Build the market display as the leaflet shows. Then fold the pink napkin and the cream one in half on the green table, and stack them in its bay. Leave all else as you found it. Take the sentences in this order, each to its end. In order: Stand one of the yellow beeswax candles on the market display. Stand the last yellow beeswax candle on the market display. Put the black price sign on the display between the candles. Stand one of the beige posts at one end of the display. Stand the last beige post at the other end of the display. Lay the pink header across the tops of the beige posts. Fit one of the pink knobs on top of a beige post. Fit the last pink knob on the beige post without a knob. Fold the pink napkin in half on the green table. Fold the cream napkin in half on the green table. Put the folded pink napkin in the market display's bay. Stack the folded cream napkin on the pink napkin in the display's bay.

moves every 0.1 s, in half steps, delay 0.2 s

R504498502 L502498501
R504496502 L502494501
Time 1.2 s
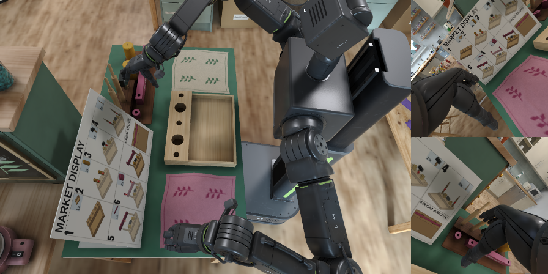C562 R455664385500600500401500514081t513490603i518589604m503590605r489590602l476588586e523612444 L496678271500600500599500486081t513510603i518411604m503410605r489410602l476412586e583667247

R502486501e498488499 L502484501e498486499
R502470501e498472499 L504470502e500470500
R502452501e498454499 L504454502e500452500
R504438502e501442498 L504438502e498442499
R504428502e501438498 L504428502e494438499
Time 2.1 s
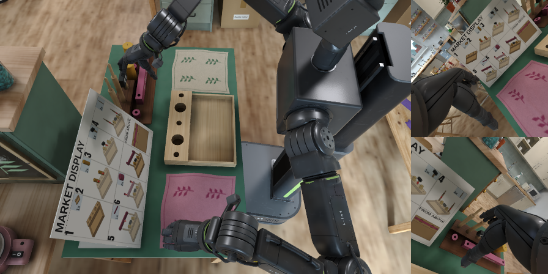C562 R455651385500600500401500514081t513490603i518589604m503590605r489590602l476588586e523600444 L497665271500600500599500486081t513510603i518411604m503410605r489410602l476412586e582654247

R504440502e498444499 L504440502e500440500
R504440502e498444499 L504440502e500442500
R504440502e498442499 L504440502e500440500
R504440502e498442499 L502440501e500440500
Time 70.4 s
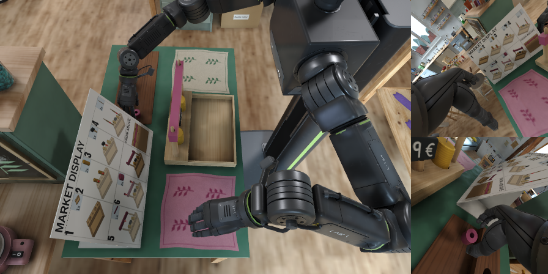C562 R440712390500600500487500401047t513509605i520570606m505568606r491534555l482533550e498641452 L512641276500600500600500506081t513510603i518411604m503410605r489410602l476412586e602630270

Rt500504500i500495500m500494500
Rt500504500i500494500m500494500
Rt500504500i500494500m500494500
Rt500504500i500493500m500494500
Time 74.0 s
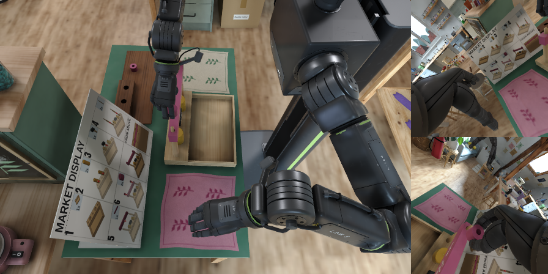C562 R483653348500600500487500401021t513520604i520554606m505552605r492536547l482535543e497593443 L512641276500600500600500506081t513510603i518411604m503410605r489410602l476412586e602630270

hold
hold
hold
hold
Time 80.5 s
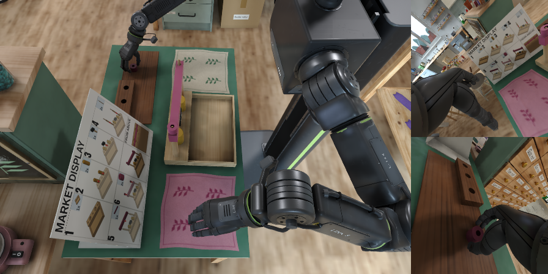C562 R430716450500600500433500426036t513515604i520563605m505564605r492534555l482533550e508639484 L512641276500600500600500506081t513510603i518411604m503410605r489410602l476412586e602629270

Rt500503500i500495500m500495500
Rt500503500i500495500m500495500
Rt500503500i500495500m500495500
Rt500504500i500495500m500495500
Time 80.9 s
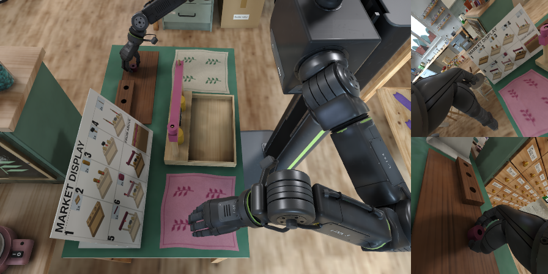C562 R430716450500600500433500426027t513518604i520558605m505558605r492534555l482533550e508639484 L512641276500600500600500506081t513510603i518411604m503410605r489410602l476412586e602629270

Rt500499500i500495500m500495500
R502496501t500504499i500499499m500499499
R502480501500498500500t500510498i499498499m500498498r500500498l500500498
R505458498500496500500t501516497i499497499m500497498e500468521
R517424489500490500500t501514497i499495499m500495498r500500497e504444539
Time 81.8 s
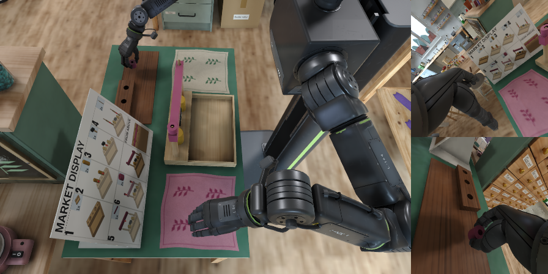C562 R432705448499600500437500423022t513521604i520555605m505556605r492534552l483533547e509629491 L512641276500600500600500506081t513510603i518411604m503410605r489410602l476412586e602630270

R560362462498478499500
R558362461499476497500t501513497r500500498l500500498
R561362460501476498500e526436528
R562364457501474498500e522440521
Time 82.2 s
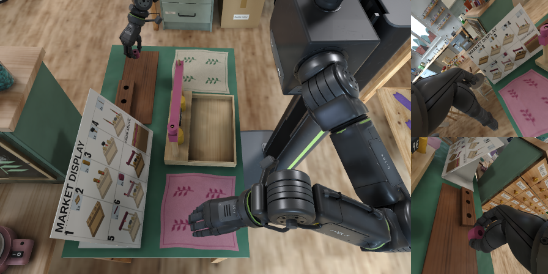C562 R440685443499600500446499416022t513520604i520554605m506555605r492533550l483533545e514617498 L512641276500600500600500506081t513510603i518411604m503410605r489410602l476412586e602630270

R570368452500474500500i499494498r499501498l500501499e519440515
R578380445500474500500
R585394440499472497500
R588418439499474497500
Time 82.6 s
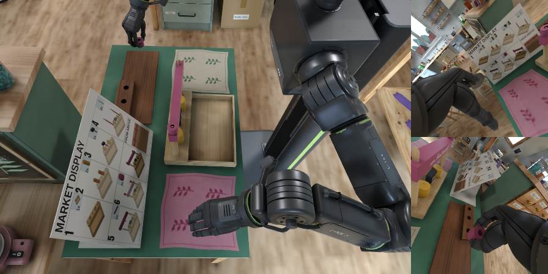C562 R449664436499600500457500410022t513520604i520554605m506555605r492534548l482533544e517608501 L512641277500600500600500506081t513510603i518411604m503410605r489410602l476412586e602630270

R585440440499476497500
R582462442500478500500
R581480444500480500500
R579494443500480500500
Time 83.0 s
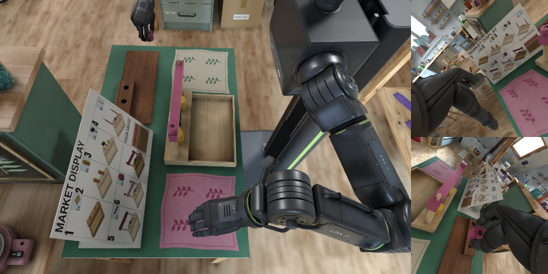C562 R462652426499600500469500405022t513520604i520554605m506555605r491534548l482534544e519604502 L512641276500600500600500506081t513510603i518411604m503410605r489410602l476412586e602630270

R579504443499482497500e491490491
R578514445499482497500
R575520446498484499500
R566522454498486499500
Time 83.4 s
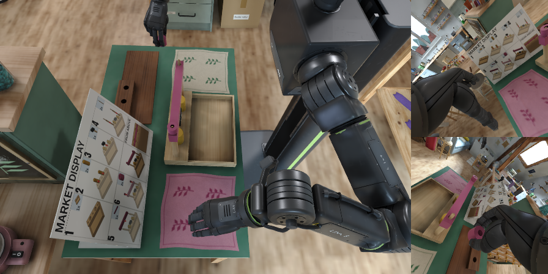C562 R474651417499600500479500402022t513520604i520554605m506555605r491534548l482534544e518602501 L512640276500600500600500506081t513510603i518411604m503410605r489410602l476412586e602630270

R553518465
R535512478500494500500
hold
hold
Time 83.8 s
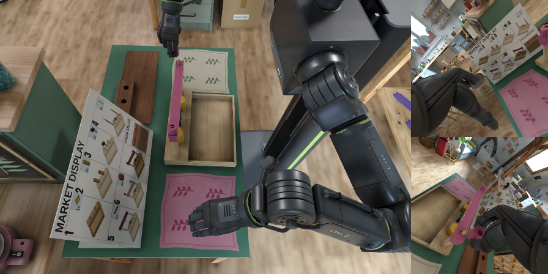C562 R483654410499600500486500401022t513520604i520554605m506555605r491534548l482534544e517602500 L512641276500600500600500506081t513510603i518411604m503410605r489410602l476412586e602630270

hold
hold
R504506502
R504514502497500501500
R504520502
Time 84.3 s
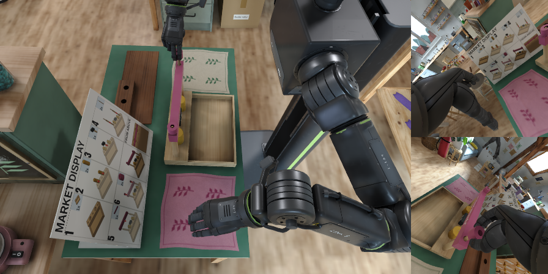C562 R485655409499600500487500401022t513520604i520554605m506555605r491534548l482534544e516602499 L512641276500600500600500506081t513510603i518411604m503410605r489410602l476412586e602630270

R504524502t502514496m499493497r500501499l500501499
R504530502
R504536502
R504534502e496508498
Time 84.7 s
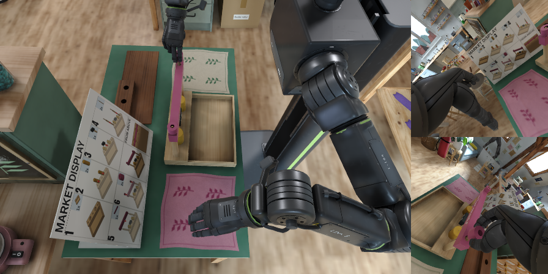C562 R485658409499600499487499401022t513521604i520554605m505555605r491535547l482534543e516604500 L512641276500600500600500506081t513510603i518411604m503410605r489410602l476412586e602630270

R502528501
R502516501
hold
hold
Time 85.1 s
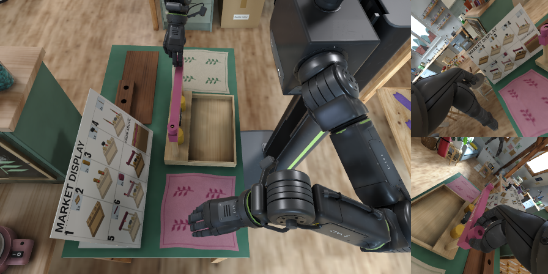C562 R485663409499600499487499401021t514521604i520554605m505555605r491535547l482535543e516605499 L512641276500600500600500506081t513510603i518411604m503410605r489410602l476412586e602630270

hold
Rt500510498i500495499m500495498r500501500
R502498501t500503500i500498500m500498500
Rt500499500i500501500m500501500r500499500
R502496501t500499500i499502500m500501500r500499500
R503488504t500499500i500502500m500502500
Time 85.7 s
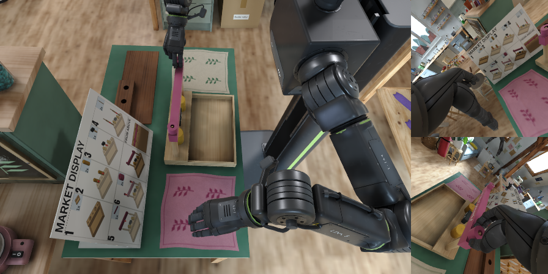C562 R485663409499600499487499401023t514519605i520555605m505556605r492535547l482535543e516605499 L512641276500600500600500506081t513510603i518411604m503410605r489410602l476412586e602630270

R503476504t500498500i500503500m500502500
R503458504t500495500i500507500m500507500r500500501l500500501
R504444502t500492500i500510500m500510500r500500503l500499503
R502444501t499494500r500501504
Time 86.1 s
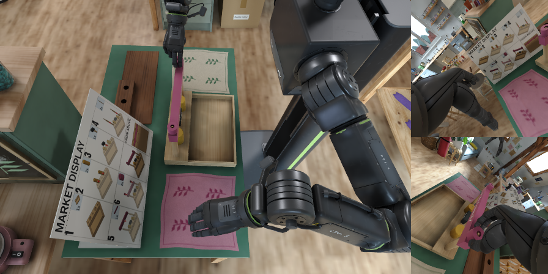C562 R485661409499600499487499401029t514517604i520559605m505559605r492535547l482535543e516604500 L512641276500600500600500506081t513510603i518411604m503410605r489410602l476412586e602630270

R502454501i500505500r500499505l501499505
R502472501r500499503l500500503
Rr500500502
Rr500500502l500500501
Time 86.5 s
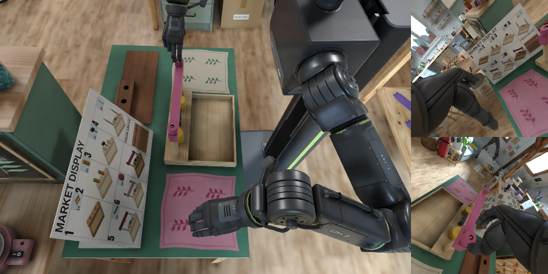C562 R485653409499600499487499401043t513511604i520567605m505567605r492534552l482533548e517602500 L512641276500600500600500506081t513510603i518411604m503410605r489410602l476412586e602630270

Rl500500501
Rr500500502
Rl500500501
Rr500500501l501499501
Rl501499501 B497503500
B492509499
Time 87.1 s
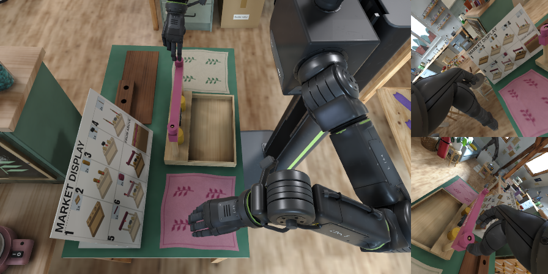C562 R485653409499600499487499401044t513511604i520567605m505568605r492534555l482533549e517602500 L512641276500600500600500506081t513510603i518411604m503410605r489410602l476412586e602630270

B486517498
B480525497
B475531496
R505496496 B470537495
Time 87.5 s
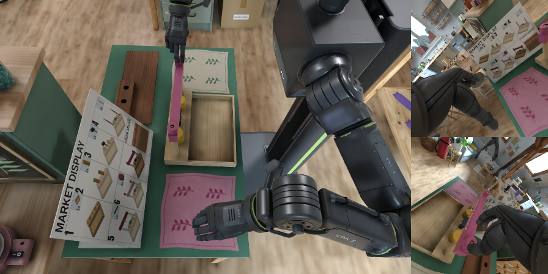C562 R490653405499600499486499401044t513511604i520567605m505568605r492534555l482533550e523602495 L517640272500600500600500506081t513510603i518411604m503410605r489410602l476412586e607630264

B465542495
B461547494
B458550494
B456554494
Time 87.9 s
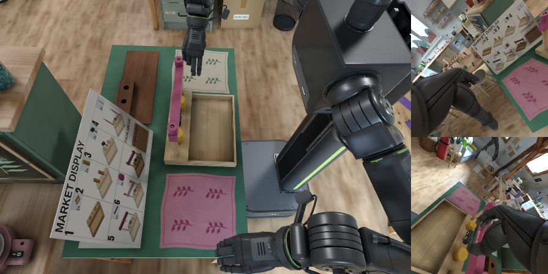C562 R505652390499600499485499401044t513511604i520567605m505568605r492534555l482533550e539602480 L530640257500600500600500504081t513510603i518411604m503410605r489410602l476412586e620630248

B454556494
B454557493
B453557493
B454557493
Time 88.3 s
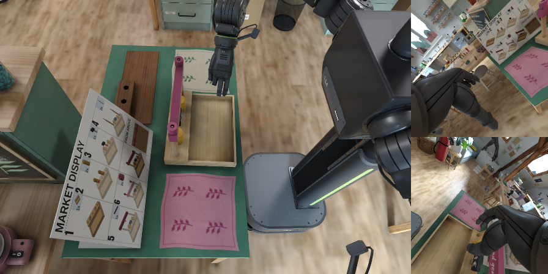C562 R525652370499600499483499401044t513511604i520567605m505568605r492534555l482533550e560602459 L547641236500600500600500502081t513510603i518411604m503410605r489410602l476412586e637630226

B454556493
B457553493
B459549494
B463545495
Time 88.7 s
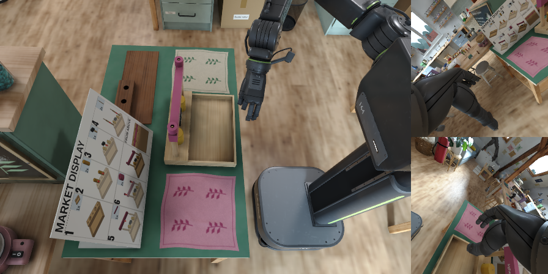C562 R545652349499600499481499402044t513511604i520567605m505568605r492534555l482533550e582602438 L564641215500600500600500500081t513510603i518411604m503410605r489410602l476412586e653630203

B467540495
B472534496
B477528496
B482522497
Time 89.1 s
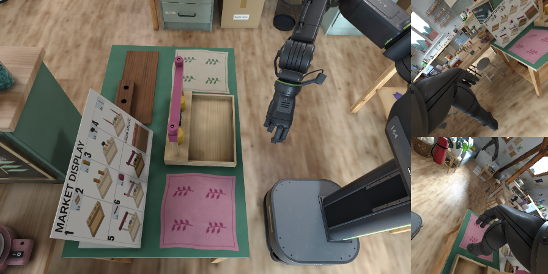C562 R559652334499600499480499402044t513511604i520567605m505568605r492534555l482533550e597602422 L577641199500600500600500499081t513510603i518411604m503410605r489410602l476412586e665630187

B488515498
B494507500
hold
hold
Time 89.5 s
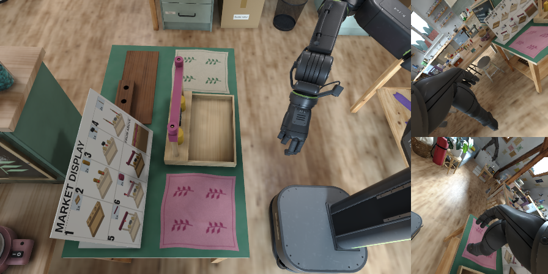C562 R565652327499600499479499402044t513511604i520567605m505568605r492534555l482533550e603602416 L582641193500600500600500498081t513510603i518411604m503410605r489410602l476412586e670630180

hold
hold
hold
hold
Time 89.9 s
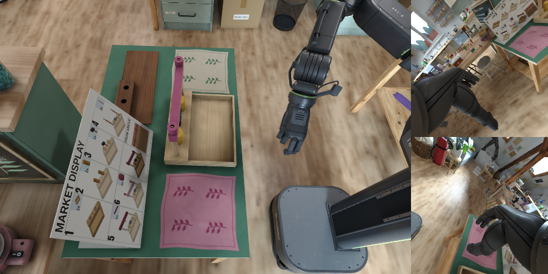C562 R564652328499600499479499402044t513511604i520567605m505568605r492534555l482533550e603602416 L581641194500600500600500498081t513510603i518411604m503410605r489410602l476412586e670630180

hold
R501500503
hold
hold
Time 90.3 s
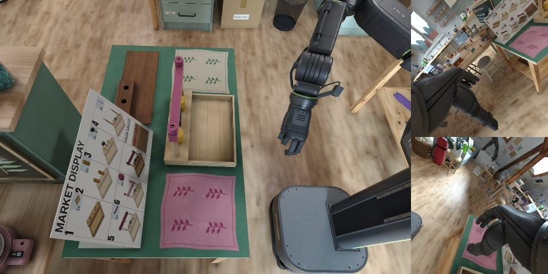C562 R564652328499600499479499402044t513511604i520567605m505568605r492534555l482533550e603602416 L581641193500600500600500498081t513510603i518411604m503410605r489410602l476412586e670630180

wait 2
Li501500500r500511501l500503502
Li502500500m501500500r500539494l501520506
Lm502500500r501552474l505547495
Lr502541458l506551471
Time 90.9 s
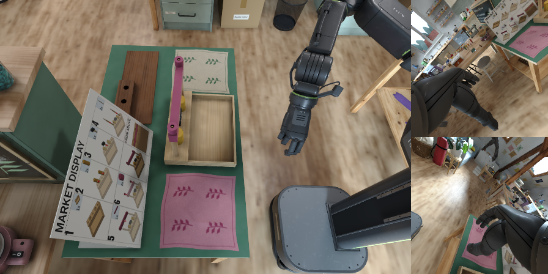C562 R564652328499600499479499402044t513511604i520567605m505568605r492534555l482533550e603602416 L581641193500600500600500498081t513510603i519411604m504410605r489425603l476418589e670630180

Lr502519461l504533461
Lr501504478l501509470
Ll500500489
hold
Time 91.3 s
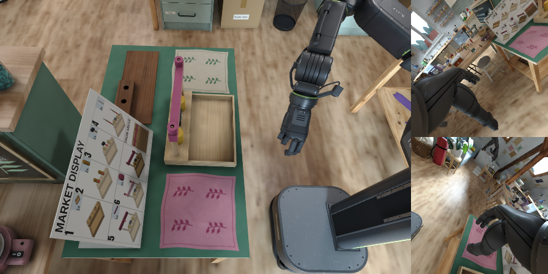C562 R564652328499600499479499402044t513511604i520567605m505568605r492534555l482533550e603602416 L581641193500600500600500498081t513511603i520411604m505410605r492466559l482468555e670630180

L502500501r500500498l501500498
L500502500502498501500
L498510499504496500500r500500499e495510502
L494518499509494500500l500500499e496520503
L489528499513492501500e491526504
L482538499518490501500e488530505
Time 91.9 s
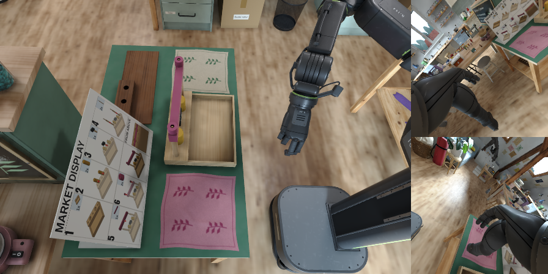C562 R564652328499600499479499402044t513511604i520567605m505568605r492534555l482533550e603602416 L581641193500600501600500499081t513511603i520411604m505410605r492466555l482467551e670631180

L477550501521488500500e485540507
L469560506523486499500e479550509
L463568514527486501500e473556512
L455578523530486500500e466562516
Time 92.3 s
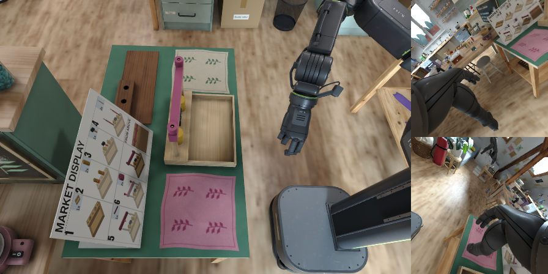C562 R564652328499600499479499402044t513511604i520567605m505568605r492534555l482533550e603602416 L578648193500599511600499505081t513511603i520411604m505410605r492466555l482468551e668636181

L446584536530488498500e458566518
L435590551531490497500e446570520
L428592570531492497500e435570524
L419592590531496497500e423568528
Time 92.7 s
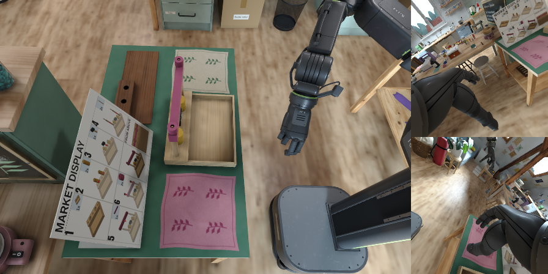C562 R564652328499600499479499402044t513511604i520567605m505568605r492534555l482533550e603602416 L571659197500597526599497512081t513511603i520411604m505410605r492466555l482468551e662646183

L413590610530500496500e412564532
L407584629525506496500e401558535
L405576644521510495500e390550538
L406566659516514495500e384538541
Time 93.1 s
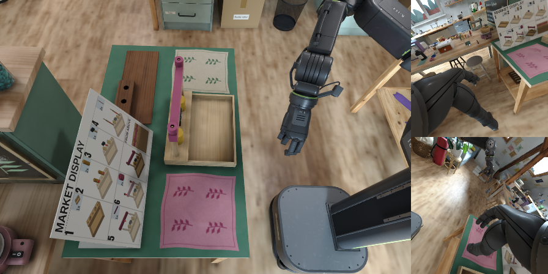C562 R564652328499600499479499402044t513511604i520567605m505568605r492534555l482533550e603602416 L558674211502591541599492513081t513511603i520411604m505410605r492466555l482468551e650656188

L410556668509516496500e378526543
L418546671503520499500e375512545
L426536669496522500500e373496544
L434530662489524503500e376482544
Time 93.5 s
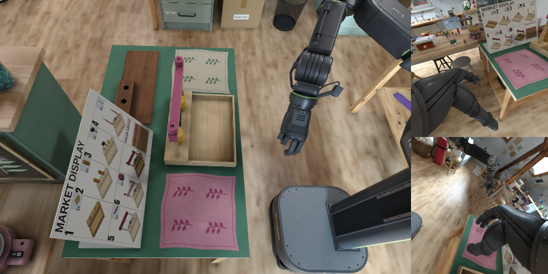C562 R564652328499600499479499402044t513511604i520567605m505568605r492534555l482533550e603602416 L544684234508587549599488505081t513511603i520411604m505410605r492466555l482468551e632661194

L442524651483524507500e380470544
L449520631477522508500e387458541
L455516612474522511500e394448540
L460514590470520513500e405440537
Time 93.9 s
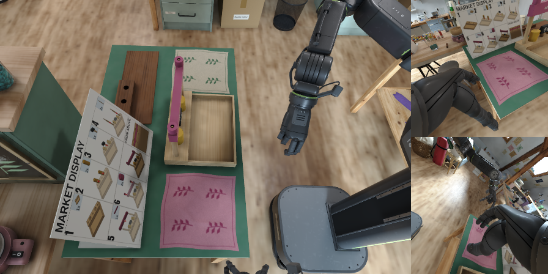C562 R564652328499600499479499402044t513511604i520567605m505568605r492534555l482533550e603602416 L534690259514590542599488493081t513511603i520411604m505410605r492466555l482468551e613658201

L461512567467518514500e415436535
L464510549466516516500e425436532
L466506529466512516500e435434528
L466502516469510515500e445438525
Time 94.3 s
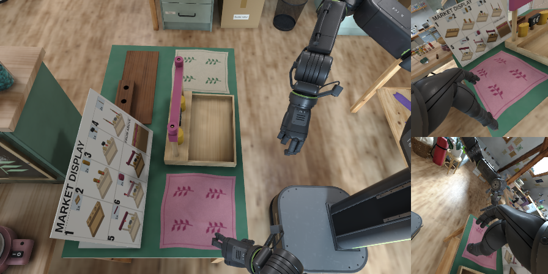C562 R564652328499600499479499402044t513511604i520567605m505568605r492534555l482533550e603602416 L527692272512596526598492484081t513511603i520411604m505410605r492466555l482468551e599648206

L469498503471508516500e454442521
L472496496474506513500e463448518
L477496492478506511500e472456514
L481496489484504509500e480468512
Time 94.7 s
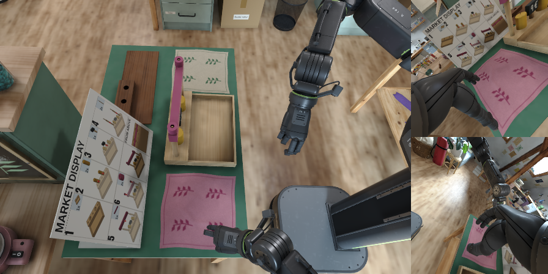C562 R564652328499600499479499402044t513511604i520567605m505568605r492534555l482533550e603602416 L521693274505599510598497479081t513511603i520411604m505410605r492466555l482468551e592639209

Le486478508
L493496496494502503500
hold
hold
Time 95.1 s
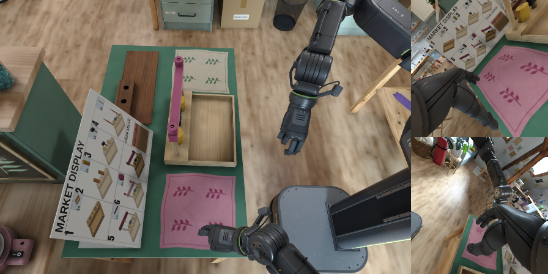C562 R564652328499600499479499402044t513511604i520567605m505568605r492534555l482533550e603602416 L518693273501600501597500477081t513511603i520411604m505410605r492466555l482468551e589635210

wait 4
L504498500
hold
hold
hold
